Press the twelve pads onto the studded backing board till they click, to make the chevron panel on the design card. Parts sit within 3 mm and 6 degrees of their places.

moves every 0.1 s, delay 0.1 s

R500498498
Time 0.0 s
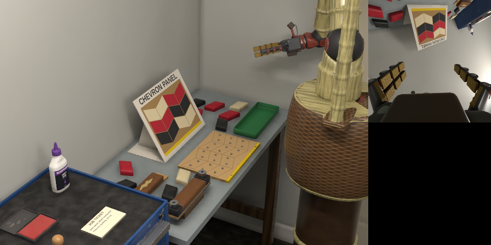C529 R583735817402517487506462408132e648622793

R497496499502500500500
R492493500505499499500
R489490501513497498500
R488489501524495497460
R488490501530493496460
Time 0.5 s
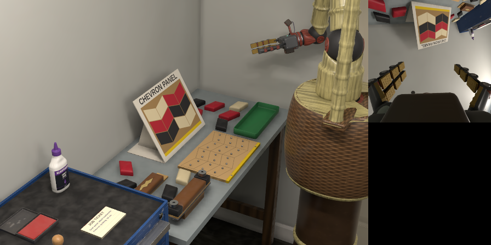C529 R579732818403521487508474404131e646620791

R488490500531492495460
R489490501530491495460
R489489501530490495460
R489490502529489495460
R489490501529488495463
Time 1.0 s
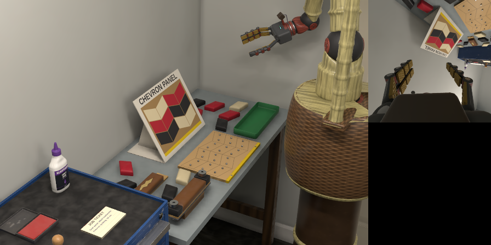C529 R573728819408537487524528407092e639609781

R489490501529487495500
R488489501528486495500
R488489501528485495500
R489490501528485494500
R489490501527484494500
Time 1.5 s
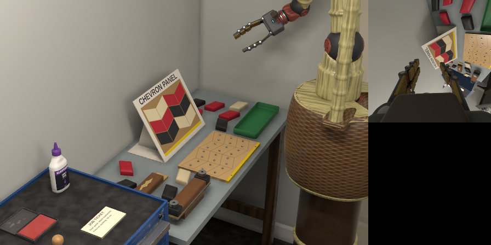C529 R566724820415552488548566442060e634601770

R489489501526483495500
R489489501525482495500
R488490501525481494500
R488489501525480494500
R489489501524480494500
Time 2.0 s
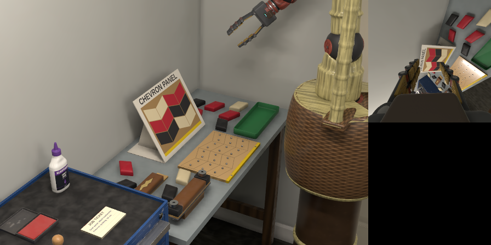C529 R560719822426566490567575496060e629596761

R489489501523479494500
R489490501522478494500
R488490501521477494500
R488489501521477494500
R489489501520476494500
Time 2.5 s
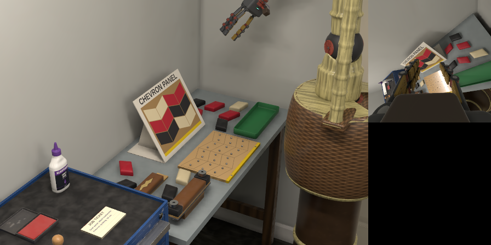C529 R554715823437578491564557552060e625592755

R489489501519476494500
R489490501519475494500
R488490500518474493500
R488489500517474493500
R488489501516474493500
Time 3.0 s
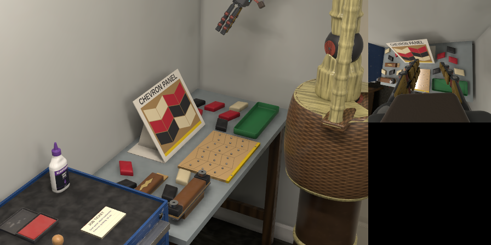C529 R547710825453588493530523592060e620590751

R489490501515473493500
R489490501514472493500
R489490501513472493500
R489489501512472493500
R489489501511472492500
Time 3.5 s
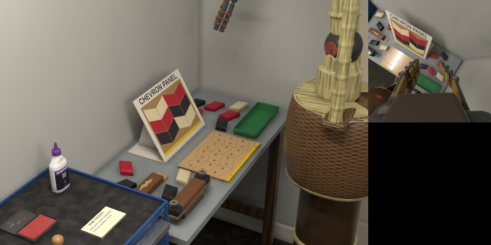C529 R541706826466594495486500599060e616591750

R489489501510471492500
R488490500509471492500
R489490501509471492500
R489490501508470492500
R489489501506470492500
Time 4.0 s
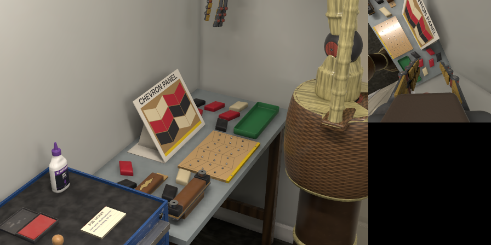C529 R535701828483598498436491576060e608592752

R490490501505470492500
R489490501504470492500
R489490501503474493500
R489490501502480494500
R490490501502487496500
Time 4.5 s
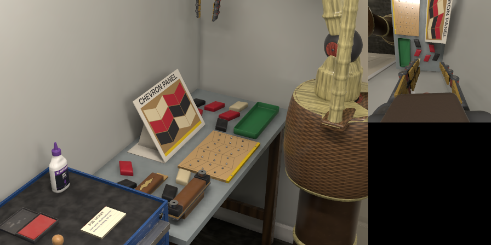C529 R528696829499600499405499530060e599596755

R490490501
R493493500500499500500
R497495500
hold
hold
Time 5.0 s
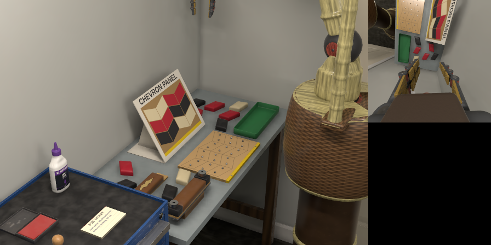C529 R525693830500600500403500525060e596597756

hold
hold
R502498499
R502497498
hold
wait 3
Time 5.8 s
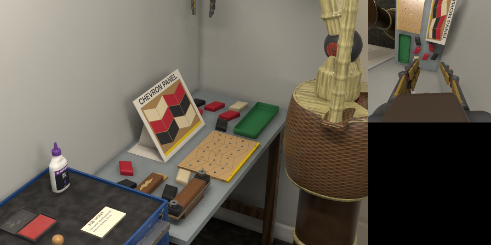C529 R525693830500600500403500525060e597597755

R501499499
R501502499e495507504
R501505499e495511504
R502509499e495515504
R501512499e496518504
R501515499e495521504
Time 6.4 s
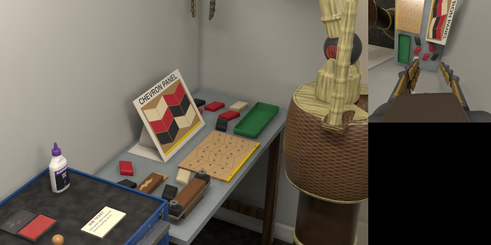C529 R525697830500600500403500525060e596600756

R501518499e495523504
R501521499e495524504
R501522499e495524504
R501519499e495523504
R501517499e496522504
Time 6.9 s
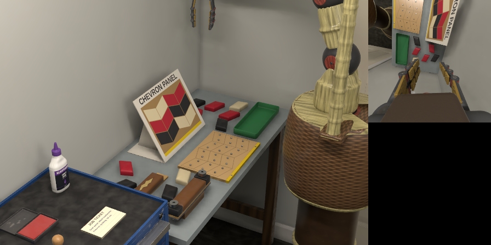C529 R525708830500600500403500525060e596609756

R501516499e496522504
R501516499e496522504
R501516499e496522503
R501516499e496522503
R501516499e496522503
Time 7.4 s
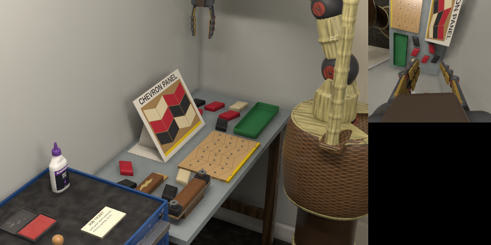C529 R525719830500600500403500525060e596621756

R501516499e496522504
R501517499e496522504
R501516499e496521503
R501516499e496521504
R501515499e496521503
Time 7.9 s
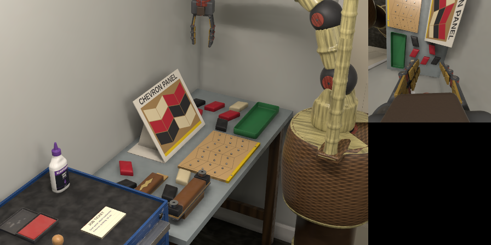C529 R525727830500600500403500525060e596629756

R501516499e496522504
R501515499e496521503
R501515499e496521503
R501516499e496521503
R501516499e496521504
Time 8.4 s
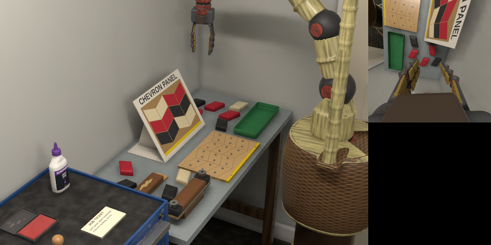C529 R525736830500600500403500525060e596638756

R501515499e496521504
R501514500e496521503
R501515499e496521503
R501516499e496521503
R501516499e496521503
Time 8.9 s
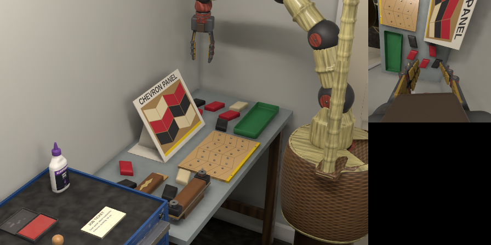C529 R525746830500600500403500525060e596649756

R501515499e496521503
R501516499e496521503
R501516499e496521503
R501515499e496521503
R501515500e496521503
